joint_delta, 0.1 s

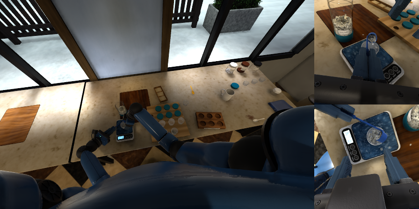R joints -36 15 87 17 -84 -43, 460 139 159, 7 41 -91, 98 -17 0, 66. L joints 38 -10 89 68 -76 82, 451 248 123, 69 -61 -40, -67 -74 -3, 6. Torso joints 770. Base. Head -10 57. Camera 98 -13 922, 53 -10 -84, -18 -98 0

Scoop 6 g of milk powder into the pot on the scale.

R500500501500500500500 L455487594396513611494 B500500500 E500500
